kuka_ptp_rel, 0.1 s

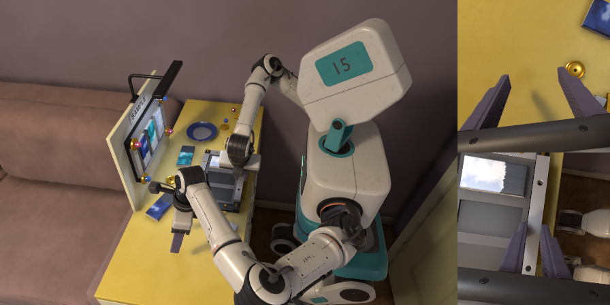R joints 127 0 -109 97 -56 93 -7, 348 -34 57, 1 -38 -92, -100 -3 0, 21. L joints 125 50 -111 106 -80 85 -115, 491 258 82, 24 6 -97, 22 -98 0, 75. Torso joints 219. Base. Camera 241 694 884, 15 -71 -69, -98 -20 0

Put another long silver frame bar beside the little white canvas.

R: PTP_REL {A1 0.00, A2 0.05, A3 -0.02, A4 0.03, A5 -0.01, A6 -0.02, A7 -0.02}
R: GRIP(0.0)
L: PTP_REL {A1 -0.01, A2 -0.06, A3 0.00, A4 -0.04, A5 0.01, A6 0.01, A7 0.02}
